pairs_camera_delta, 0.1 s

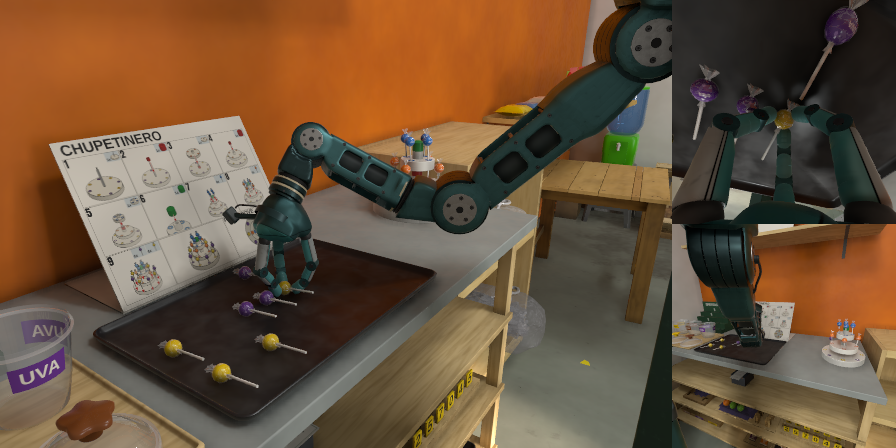R -89 104 905, 1 94 33, 67 -25 70, 22, tips 0 -19 153, 17 10 153, -17 10 153. Base. Camera 1237, -1 -94 -33

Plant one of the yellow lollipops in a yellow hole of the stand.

position x=+0 y=+0 z=+0 grip=-17 thumb thumb_x=+0 thumb_y=+8 thumb_z=-4 index index_x=-10 index_y=-6 index_z=-5 middle middle_x=+9 middle_y=-5 middle_z=-5 | base forward=+0 left=+0 turn_left=+0.0
